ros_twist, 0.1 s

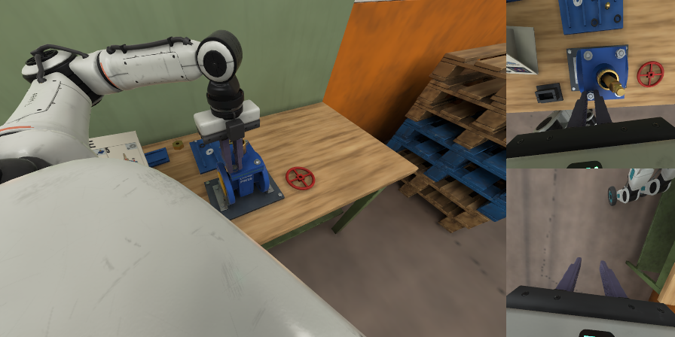R 382 -588 1128, 0 0 -100, 40 92 0, 45. L 334 291 988, 0 0 -100, 93 -36 0, 16. Base. Head 40 49. Camera 130 50 1332, 50 43 -75, 64 -76 0

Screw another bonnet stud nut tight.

right_twist: {linear: {x: 0.000, y: 0.000, z: 0.000}, angular: {x: 0.00, y: 0.00, z: 0.00}}
right_gripper: {position: 0.045}
left_twist: {linear: {x: 0.000, y: 0.000, z: 0.000}, angular: {x: 0.00, y: 0.00, z: -2.04}}
left_gripper: {position: 0.011}
cmd_vel: {linear: {x: 0.000, y: 0.000}, angular: {z: 0.00}}
head: {pan: 0.00, tilt: 0.00}
